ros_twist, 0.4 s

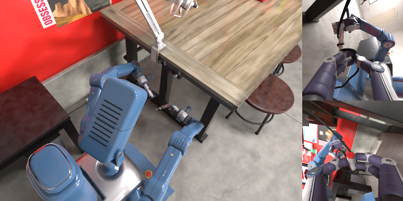R 616 118 392, -3 100 3, 32 4 -95, 11, tips 0 -16 130, 12 12 130, -12 13 131. L 555 221 448, -15 -92 -35, -43 -26 86, 0, tips 0 7 146, 12 -5 147, -12 -2 145. Camera -26 -311 1491, 43 40 -81, 71 -70 3

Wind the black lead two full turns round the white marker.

right_twist: {linear: {x: 0.001, y: 0.000, z: 0.000}, angular: {x: 0.00, y: 0.00, z: 0.00}}
right_gripper: {position: 0.000}
right_thumb: {thumb_x: 0.000, thumb_y: 0.000, thumb_z: 0.000}
right_index: {index_x: 0.000, index_y: 0.001, index_z: 0.003}
right_middle: {middle_x: 0.000, middle_y: -0.002, middle_z: -0.002}
left_twist: {linear: {x: -0.052, y: -0.005, z: -0.016}, angular: {x: -0.01, y: -0.03, z: 0.01}}
left_gripper: {position: 0.000}
left_thumb: {thumb_x: 0.000, thumb_y: 0.000, thumb_z: 0.000}
left_index: {index_x: 0.000, index_y: 0.000, index_z: 0.000}
left_middle: {middle_x: 0.000, middle_y: 0.000, middle_z: 0.000}
